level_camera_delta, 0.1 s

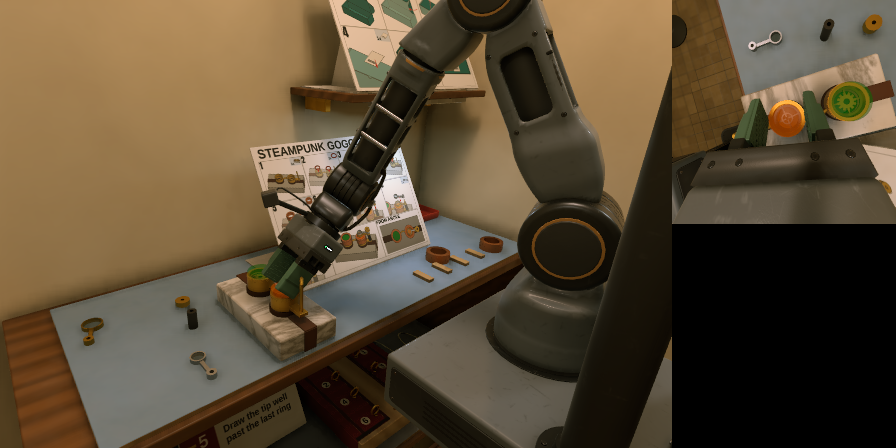R -78 336 607, -58 73 -36, -52 0 85, 45. Base. Camera 1291, 1 36 93, 100 -3 0

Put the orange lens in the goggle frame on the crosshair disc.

R500501500500500500515 B500500500
